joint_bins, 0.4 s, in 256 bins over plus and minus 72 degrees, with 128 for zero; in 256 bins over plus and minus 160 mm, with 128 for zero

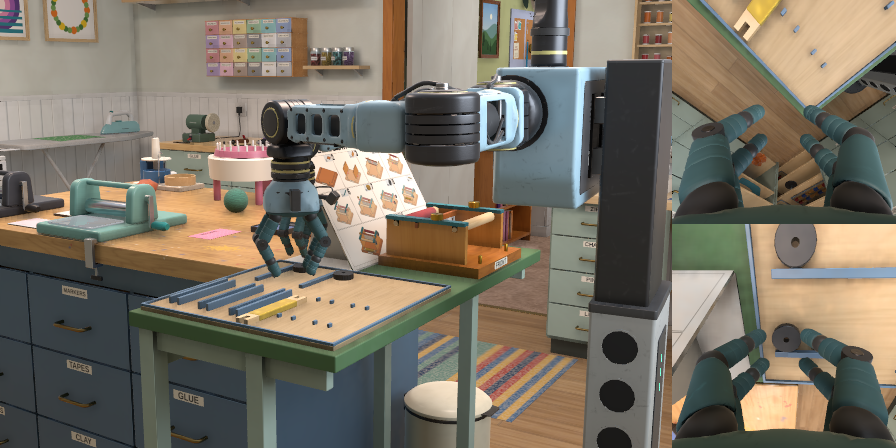R joints 86 2 -101 52 -88 82 146, 556 -14 60, -1 -6 -100, 10 99 -6, 35, tips 19 -26 131, 19 25 131, -19 25 131, -19 -25 131. L joints 88 99 -89 126 -90 89 -114, 342 400 133, 0 0 -100, -77 -64 0, 40, tips 19 28 131, 19 -28 131, -19 -27 131, -19 27 131. Torso joints 732. Base. Camera -304 1494 435, 45 -87 -18, -89 -46 0

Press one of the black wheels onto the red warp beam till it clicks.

127 127 127 126 127 128 129 90 128 126 127 128 129 128 128 129 128 128 127 128 128 128 128 128 128 128 128 90 128 128 128 128 128 128 128 128 128 128 128 128 128 128 128 128
